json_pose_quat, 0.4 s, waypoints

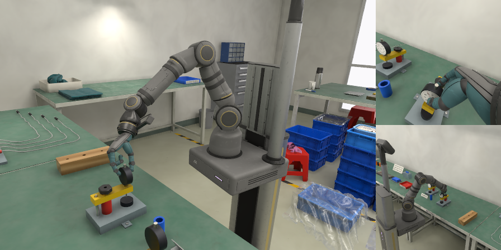R 518 79 941, -8 49 -87, 99 17 0, 17, tips 12 18 104, 13 60 105, 6 37 57. Base. Camera 744 762 1324, -52 -79 -32, -84 54 3
{"arm": {"position": [0.518, 0.079, 0.941], "rotation": [0.196, -0.623, -0.738, -0.169], "gripper": 0.017, "thumb": [0.012, 0.018, 0.104], "index": [0.013, 0.060, 0.105], "middle": [0.006, 0.037, 0.057]}, "base": [0.000, 0.000, 0.000]}

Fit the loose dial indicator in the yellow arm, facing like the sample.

{"arm": {"position": [0.506, 0.056, 0.996], "gripper": 0.018, "index": [0.013, 0.061, 0.105], "middle": [0.005, 0.037, 0.061]}}
